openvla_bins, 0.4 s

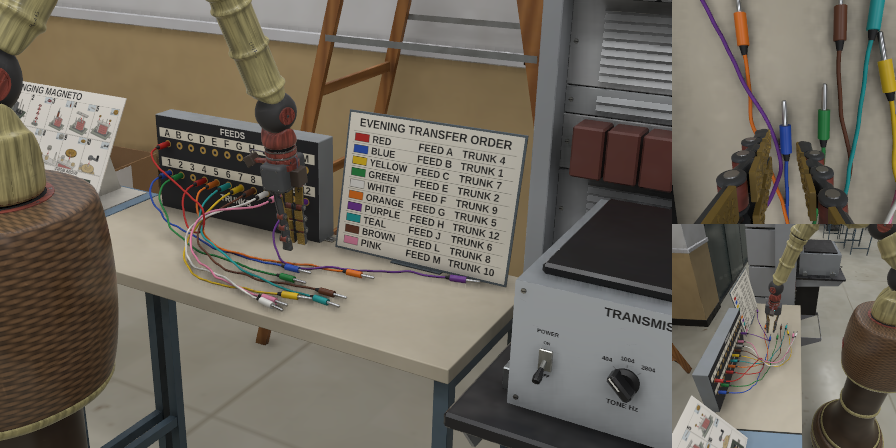R -92 28 1908, 9 89 44, -52 42 -75, 23. Base. Camera 803, -1 -93 -36

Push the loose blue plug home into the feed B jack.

129 159 144 132 128 125 44 128 128 128
